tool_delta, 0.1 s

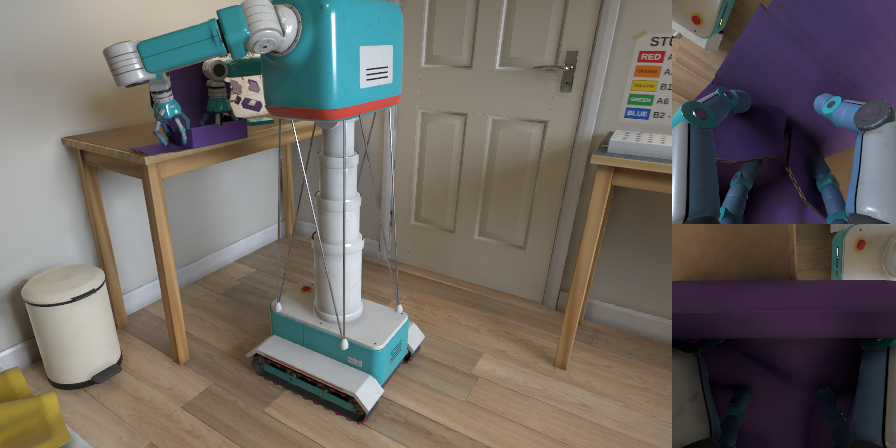R -405 316 1606, -1 100 0, 10 1 -99, 89, tips 0 -51 123, 52 0 123, 0 52 123, -52 0 123. L -517 301 1465, 8 97 24, -66 23 -72, 64, tips 0 40 123, 43 0 124, 0 -37 123, -40 0 124. Base. Camera 1133, 0 38 92, 100 0 0

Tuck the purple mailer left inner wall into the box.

R501500513502501500503i496500501m500503501r492500500 L498480505499500499510t500502500i510500495m500493500r482500498 B500500500
